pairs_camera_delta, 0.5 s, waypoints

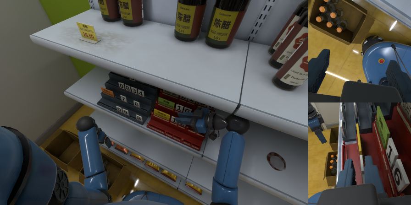R 116 69 626, -77 -3 63, 45 -72 52, 19. L -306 239 799, 0 63 78, 99 12 -10, 94. Base. Head 13 51. Camera 1556, 0 -63 -77

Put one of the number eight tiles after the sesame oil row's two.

R: position x=-112 y=-14 z=+17 rotation rx=-1.0 ry=+1.9 rz=-1.2 | L: position x=+0 y=+0 z=+0 | base forward=+0 left=+0 turn_left=+0.0
